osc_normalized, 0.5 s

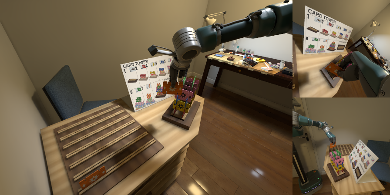R 323 -500 263, -1 -3 -100, 21 -98 3, 0, tips 15 42 124, 23 54 126, 6 54 125, -10 43 56, -22 42 51. Base. Camera 253 30 544, 29 -78 -56, -93 -36 2

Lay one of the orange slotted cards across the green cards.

[-0.253, -0.593, 0.246, -0.023, -0.007, -0.457, 1.00, 0.000, 0.000, 0.000, 0.000, 0.000, 0.000, 0.000, 0.000, 0.000, 0.000, 0.000, 0.000, 0.000, 0.000, 0.000, 0.000, 0.000, 0.000]
